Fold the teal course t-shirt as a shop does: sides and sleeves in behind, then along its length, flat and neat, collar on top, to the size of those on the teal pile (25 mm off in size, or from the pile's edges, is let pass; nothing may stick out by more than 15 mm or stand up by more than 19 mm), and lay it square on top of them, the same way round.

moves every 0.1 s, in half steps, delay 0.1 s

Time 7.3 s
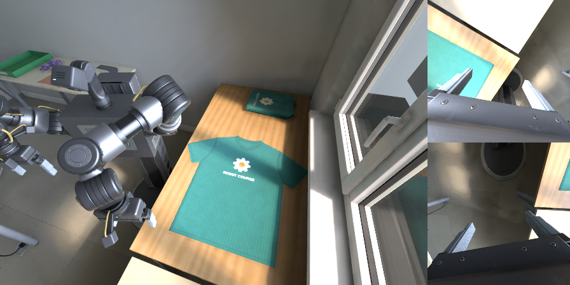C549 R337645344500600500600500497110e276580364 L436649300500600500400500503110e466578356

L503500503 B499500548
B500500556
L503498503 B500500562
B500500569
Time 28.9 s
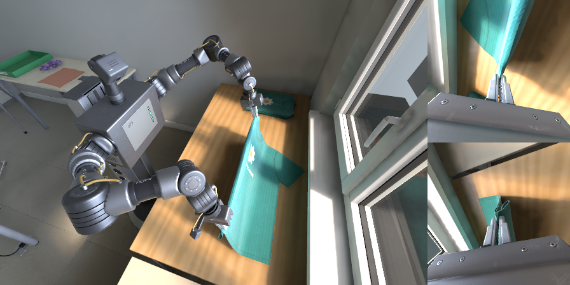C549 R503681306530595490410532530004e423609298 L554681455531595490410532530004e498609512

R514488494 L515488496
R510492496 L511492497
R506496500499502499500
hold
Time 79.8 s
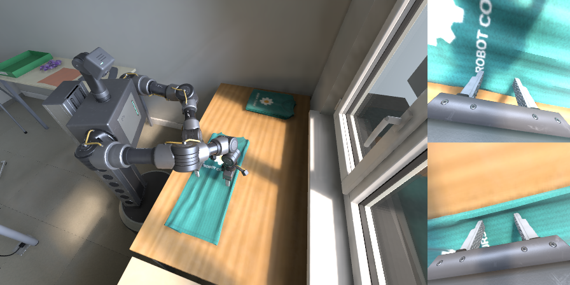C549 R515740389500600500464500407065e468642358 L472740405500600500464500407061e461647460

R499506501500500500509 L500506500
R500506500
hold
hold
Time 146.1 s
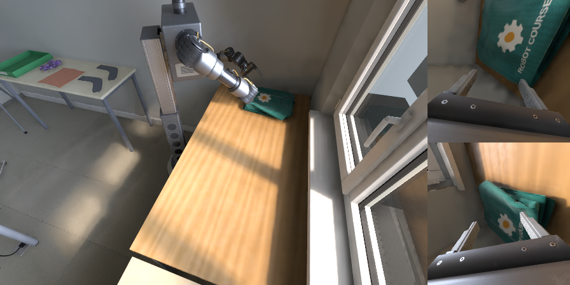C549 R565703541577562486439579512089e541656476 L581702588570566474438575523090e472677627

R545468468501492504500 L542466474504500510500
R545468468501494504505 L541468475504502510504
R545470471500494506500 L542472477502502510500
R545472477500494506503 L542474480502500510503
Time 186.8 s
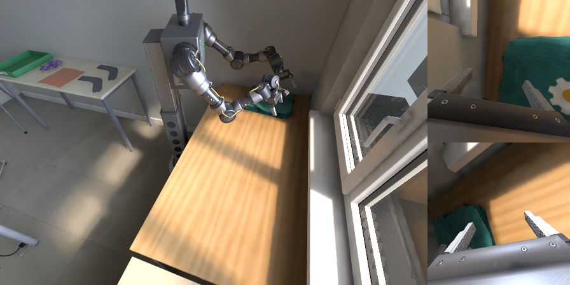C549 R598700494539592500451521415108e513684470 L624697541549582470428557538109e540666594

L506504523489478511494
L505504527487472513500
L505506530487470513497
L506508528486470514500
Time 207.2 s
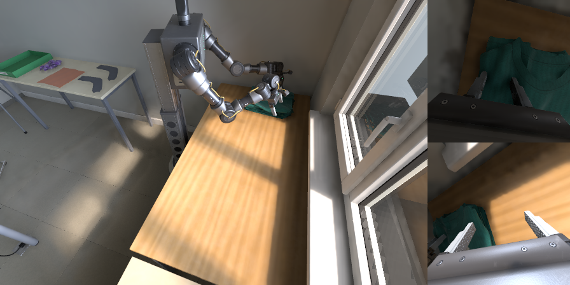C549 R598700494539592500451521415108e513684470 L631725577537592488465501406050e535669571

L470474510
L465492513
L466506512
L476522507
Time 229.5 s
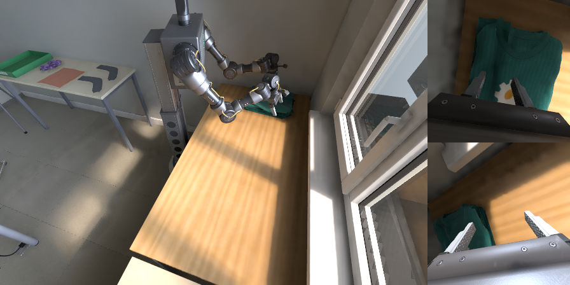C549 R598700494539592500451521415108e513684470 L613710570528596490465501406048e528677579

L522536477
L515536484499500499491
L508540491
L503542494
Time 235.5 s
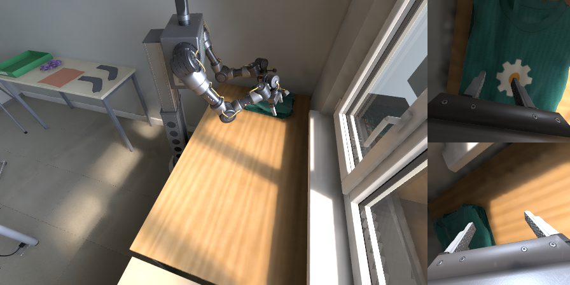C549 R598700494539592500451521415108e513684470 L597718574528595491465501406063e513688586

L520482514501500501532
L514488511
L509494506
hold
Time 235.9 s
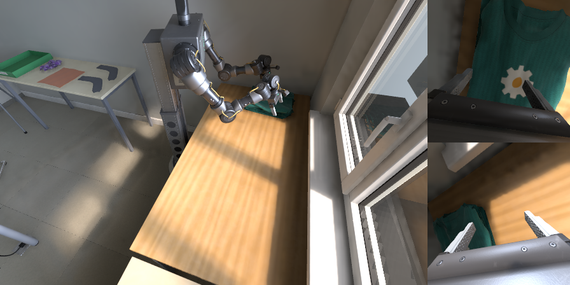C549 R598700494539592500451521415108e513684470 L601714577527596491465501406110e518685587

hold
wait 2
R500498500
R500490500e500492500 L500492500e507488504
R500476500e500476500 L500476500e507472504
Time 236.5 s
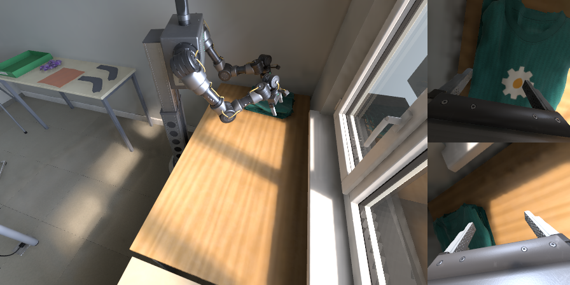C549 R598700494539592500451521415108e513684470 L601714577527596491465501406110e518685587

R500460500e500460500 L500458500e504458504
R500448500e501452504 L497446500e503452506
R497442500e503452506 L499442501e503452508
R499450501e501456501 L500450503e503454503
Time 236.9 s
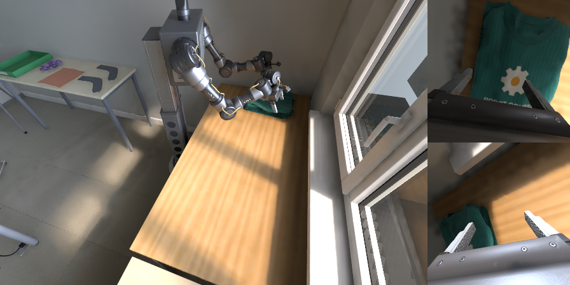C549 R598693494539592500451521415108e513677470 L601707577527596491465501406110e520677589

R500456500e500456500 L500456500e501456501
R501460499e499456499 L501458499e500456497
R500456500e500456500 L501456499e500456497
R499464499e499458496 L499464499e498458493
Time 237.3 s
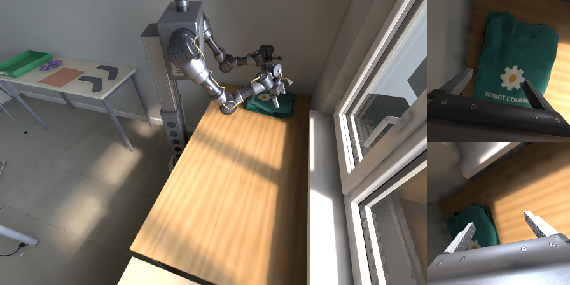C549 R598683494539592500452521415108e514668471 L602697577527596491465501406110e520668589

R499476499e497468494 L499478501e496468490
Le496484493
R500500500
hold
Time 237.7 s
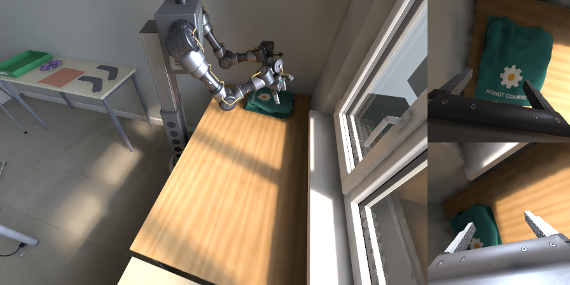C549 R598677494539592500451521415108e513661470 L601692577527596491465501406110e519661588

L500498500
hold
B499500500
B491500500
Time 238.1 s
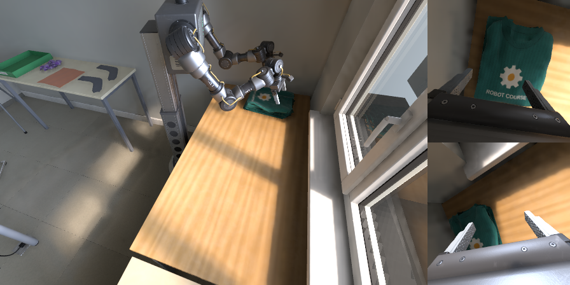C549 R598678494539592500451521415108e513662470 L601692577527596491465501406110e519662588

B476500500
L496496499500500500500 B460500500
L489492500500500500500 B449500500
B445500500
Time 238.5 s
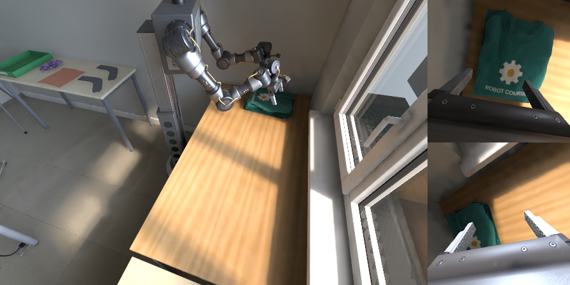C549 R591679494538593500451520415108e504662470 L595693577526596491465501406110e511662588

B446500501
B454500501
B469500500
B486500500
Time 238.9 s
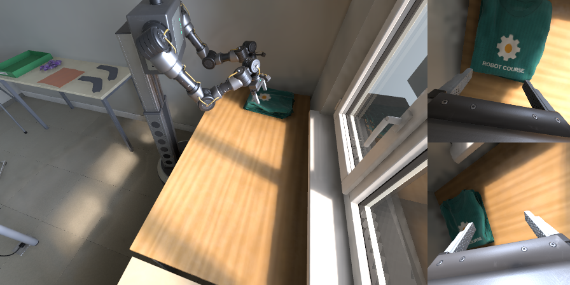C549 R566677495539592500452521415108e483662471 L570691578527596491465501406110e489661589

hold
hold
hold
hold
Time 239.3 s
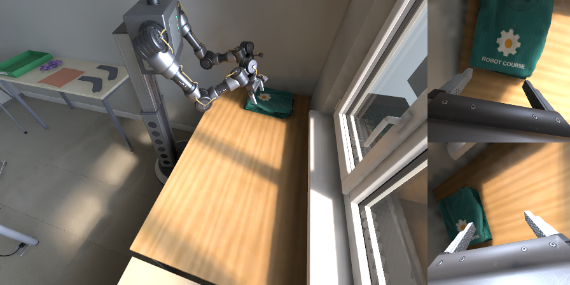C549 R565678496539592500452521415108e479662471 L568692579526596491465501406110e486661589

hold
B504500501
B516500505
B532500509
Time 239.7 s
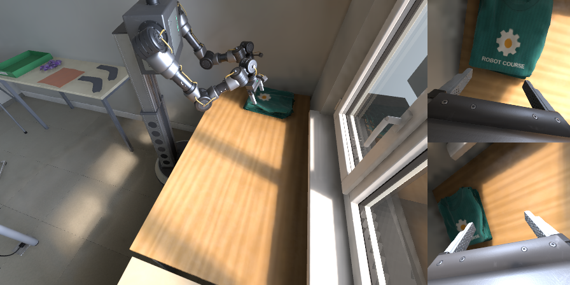C549 R564677496539592500452521415108e480662471 L568691579527596491465501406110e486661589

B546500512
B554501515
B557501517
B553501514
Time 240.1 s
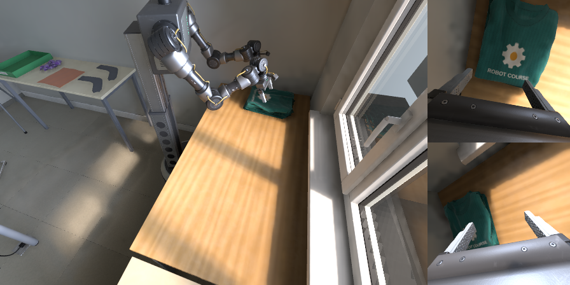C549 R582678500539592502454521413108e498662473 L583692583527596492468501405110e501661591

B543500510
B527500507
hold
hold
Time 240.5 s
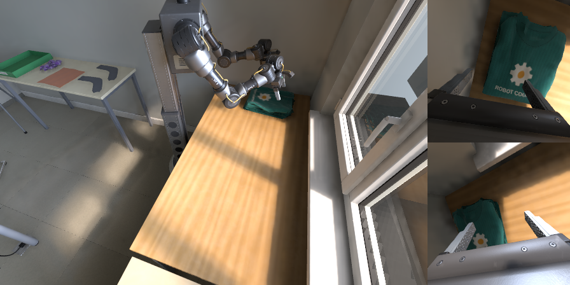C549 R602678506538592503457520412108e518662476 L600693589527596493471501404110e517661594

hold
hold
hold
hold
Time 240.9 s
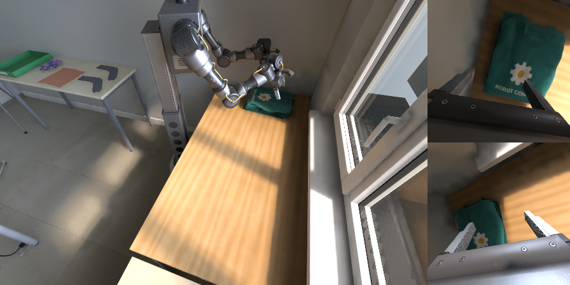C549 R600677506539592503457521412108e518662476 L598691589527596493471501404110e517661594

hold
hold
hold
R500506500e500506500 L500506500e500506500
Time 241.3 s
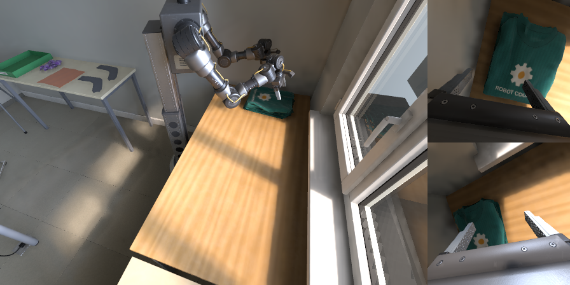C549 R601678506539592503457521412108e518662476 L599692589527596493471501404110e517661594

R503522500e500522500 L503522500e500522500
R501540499e500538500 L501540499e500538500
R500550500e499546499 L500550500e497546497
R499552501e497548497 L499552501e499548496
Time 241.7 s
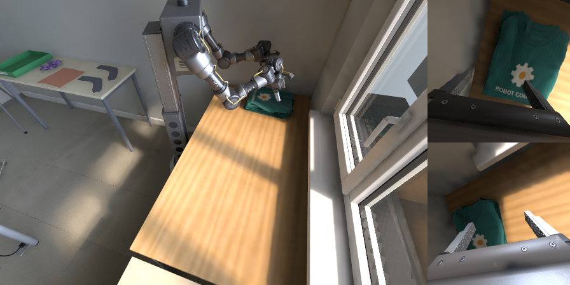C549 R601682506539592503457521412108e518666476 L599696589527596493471501404110e517665593

R499544501e500546500 L497544500e500546500
R500530500e501538504 L500530500e502538507
R500514500 L500514500e503520506
R500502500
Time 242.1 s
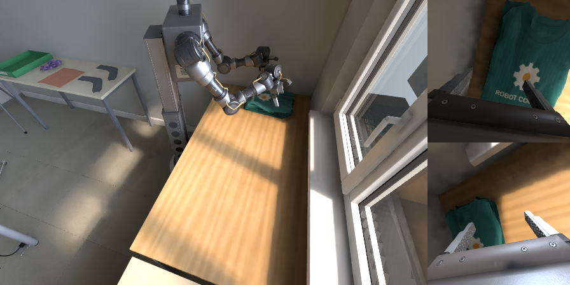C549 R601691506539592503457521412108e518675476 L599705589527596493471501404110e516675594

hold
hold
hold
R500502500
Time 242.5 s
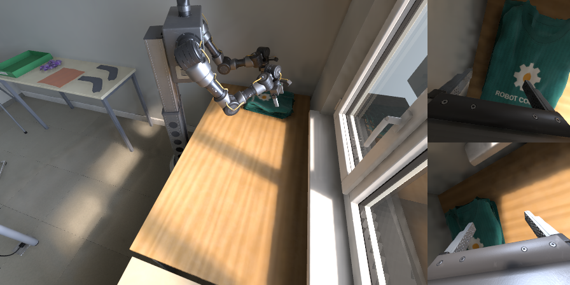C549 R601691506539592503457521412108e518675476 L599705589527596493471501404110e517675594

R500508506
R499514510499498499500 L500500500
R496526518497498500500
R496534527496496499500
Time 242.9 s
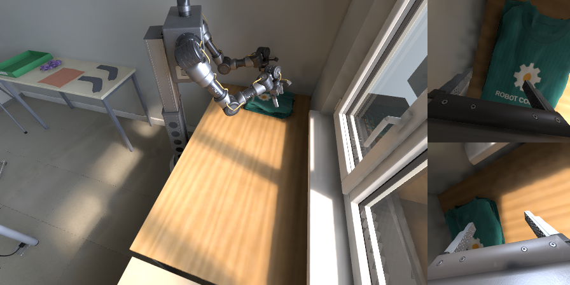C549 R601693507539592503458520412108e518675475 L599706589527596493471501404110e517675594

R498540531496496499500
R498542534496496499500
R496542535496496499500
R496542535496494499500
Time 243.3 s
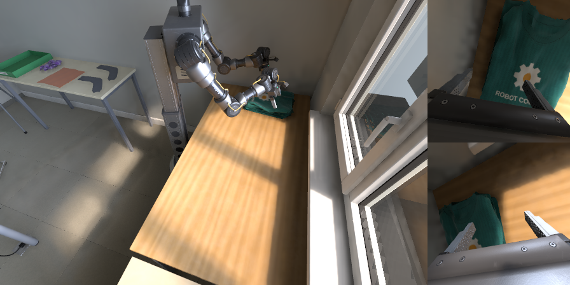C549 R601700513540592501460518410108e519675472 L599706589527596493471501404110e517675594

R495540537496494499500
R495540537496496499500
R496540538494496500500
R496538538494496500500
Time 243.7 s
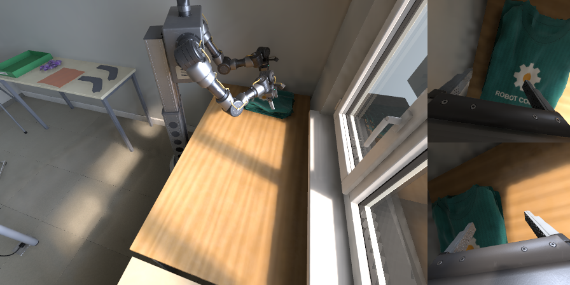C549 R600709520540591498463515408108e522674470 L599706589527596493471501404110e517675594

R496536538496494499500
R495534534496494499500
R498526525
R497516517
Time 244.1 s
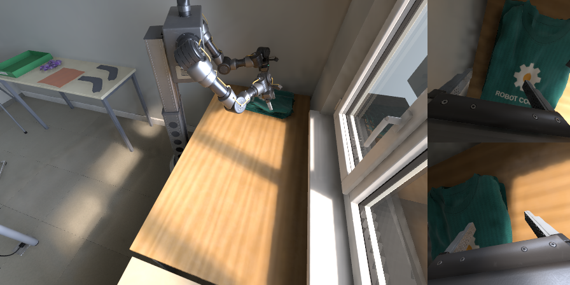C549 R599717528541591496467511406108e526671472 L599706589527596493471501404110e517675594

R500508508
R499502504500498500500
hold
hold
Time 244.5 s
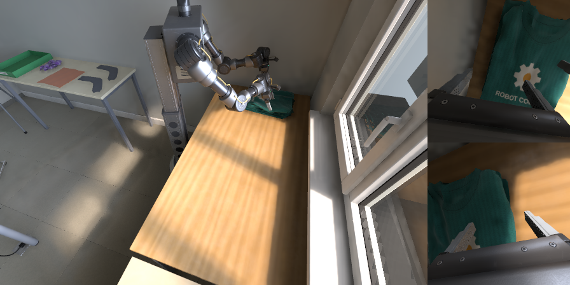C549 R599719530541591496467511406108e527670473 L599706589527596493471501404110e517675594

hold
R500516506
R499534510
R497542511
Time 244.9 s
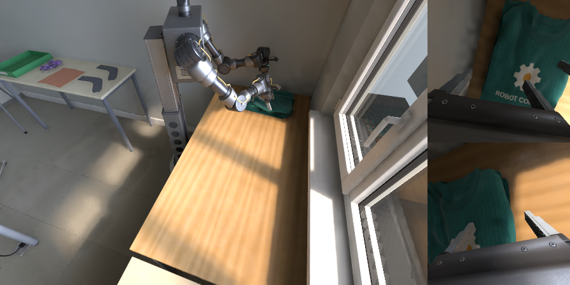C549 R599720530541591496468511406108e527670474 L599706589527596493471501404110e517675594

R500538508
R500532506
R500526500
R500516500
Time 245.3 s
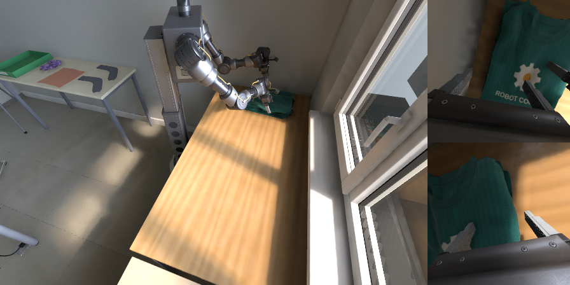C549 R599728532541591496468510406108e528669475 L599706589527596493471501404110e517675594

R500510500500500500491
R501506504
R502504507500500500483
R502504507500500500500
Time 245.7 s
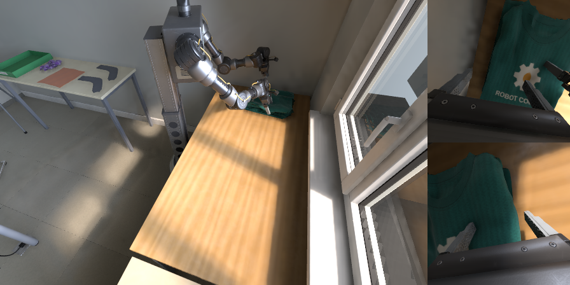C549 R599730533541591497467511406100e528669476 L599705589527596493471501404110e517675594

R501504504500500500492
R502504507
R503504506500500500492
R503504508
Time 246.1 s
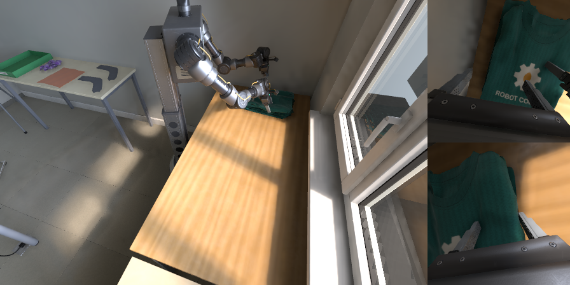C549 R599730535542591498468513406083e528668477 L599706589527596493471501404110e517675594

R504506510501498501491
R504506513
R503506511
hold
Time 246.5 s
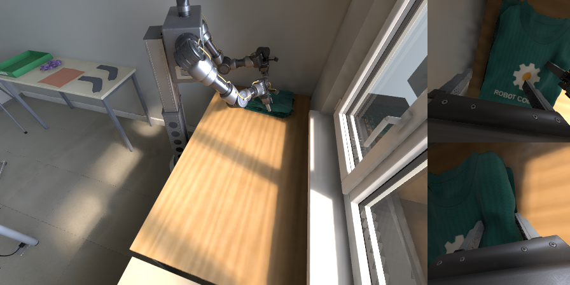C549 R600730536542591498468513406069e529667478 L599705589527596493471501404110e517675594

hold
hold
hold
R500504500500500500505
R499502496499500501515
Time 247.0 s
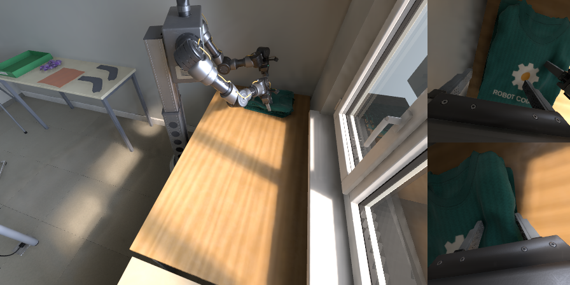C549 R600730537542591498468513406069e529667479 L599705589527596493471501404110e517675594

R497502492497502503500
R496496490496502501507
R496492490499500499500
R497488492501500499509
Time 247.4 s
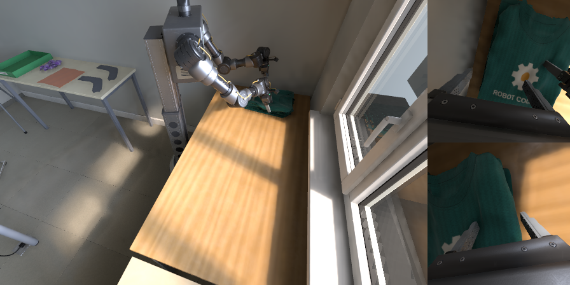C549 R600729535541591496467511406090e529667478 L599706589527596493472501404110e517675594

R497484489503500500500
R496480487503500500507
R497478483500500500500
R498478482496500501500
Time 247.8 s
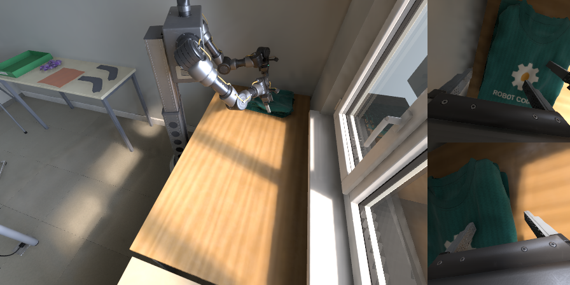C549 R599726533542591498468513406106e528669475 L599706589527596493471501404110e517675594

R498476484
R500476489
R500478494499500501500
R500482497
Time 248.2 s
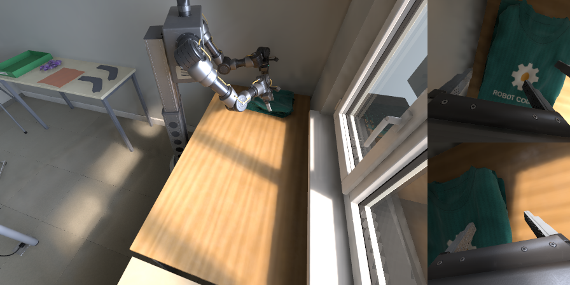C549 R599721530541591496468511406106e527670473 L599706589527596493471501404110e517675594

R499488501
hold
hold
hold
R497500517496502501467
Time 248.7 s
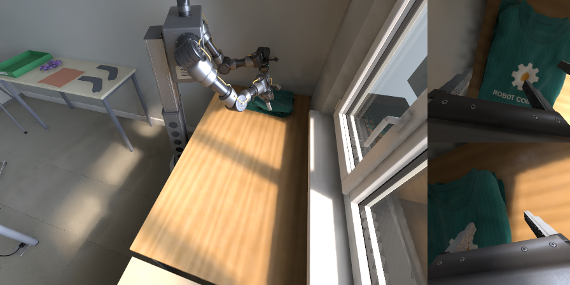C549 R599719530541591496467510406106e527670473 L599706589527596493471501404110e517675594

R495502534492502503460
R495504545489502503460
R496510541490502502460
R498514534493502502460
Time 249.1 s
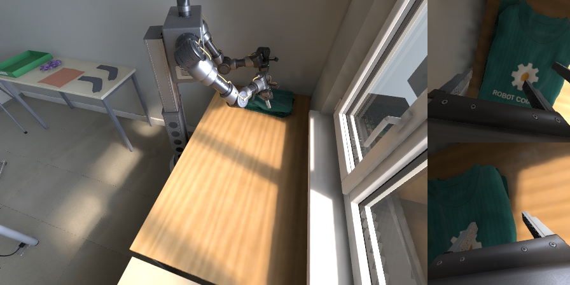C549 R598720536539592491466505406091e529667480 L599706589527596493471501404110e517675594

R499518527496502501460
R500526517499500501469
R502532510
R501534504500500500500
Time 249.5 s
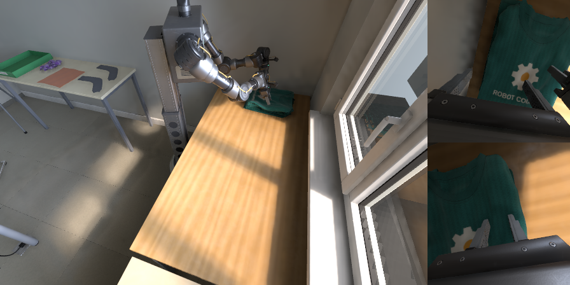C549 R598723541538592487465501406034e531662487 L599706589527596493471501404110e517675594

R501528501
R499520499
R499514499
R499514499
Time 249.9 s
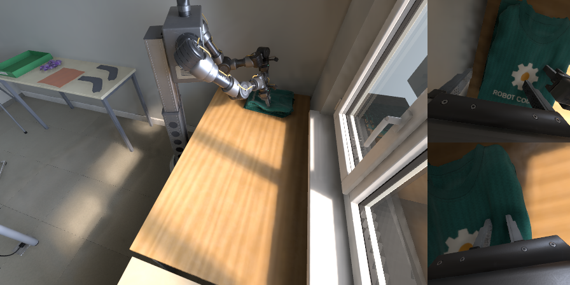C549 R598729542538591487465501406031e532661489 L599705589527596493471501404110e517675594

hold
hold
hold
R499514496
R498514493
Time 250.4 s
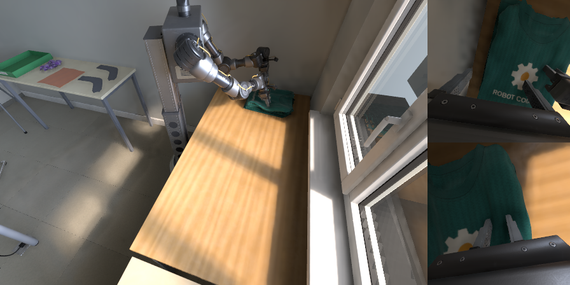C549 R598729542539591487465501406031e532661489 L599705589527596493471501404110e517675594

R497514492
R496514487
R496514487
R496514487
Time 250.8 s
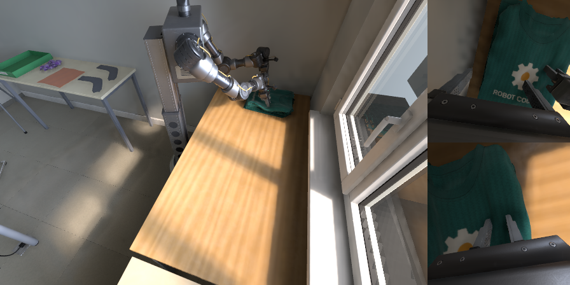C549 R598729542539591488466502406031e531662488 L599706589527596493472501404110e517675594

hold
hold
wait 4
R496512487
R496512485
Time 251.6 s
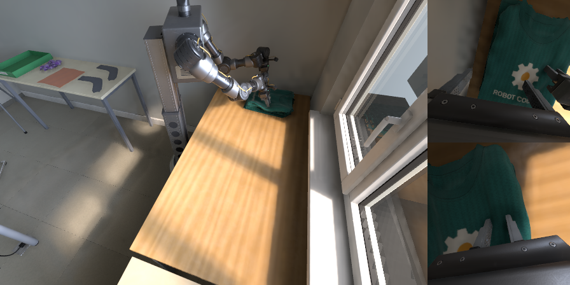C549 R598729541539591488466503406031e531662487 L599705589527596493471501404110e517675594

R496512485
R496512485e491512492
R494512483
R494512483
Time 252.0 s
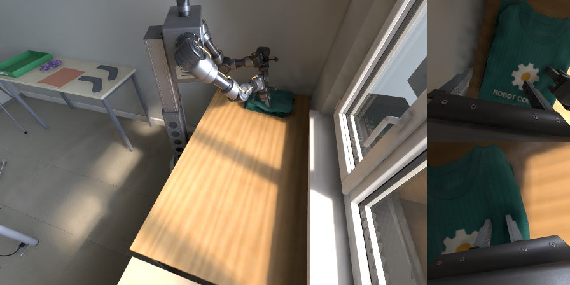C549 R597729540539591488466503406031e531664486 L599706589527596493471501404110e517675594

R496512485
R497512486
hold
hold
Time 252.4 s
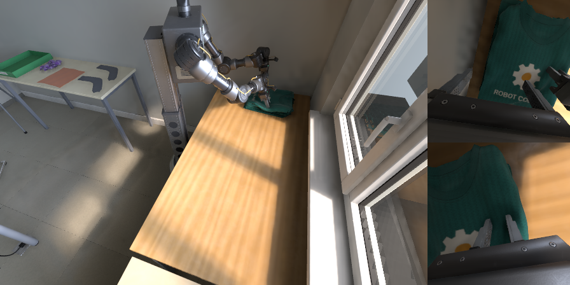C549 R597729539539591488466503406031e530665485 L599705589527596493471501404110e517675594

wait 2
R498512490
R498512493
R500510497
R503510503
R504510507
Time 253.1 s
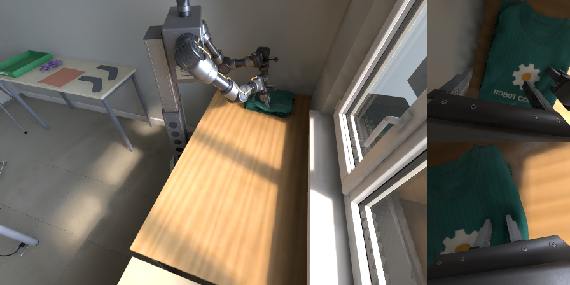C549 R597729540539591488465502406031e530665485 L599705589527596493471501404110e517675594

R506510511
R509510517500500500497
R507510518500500500490
R506510517501500501497
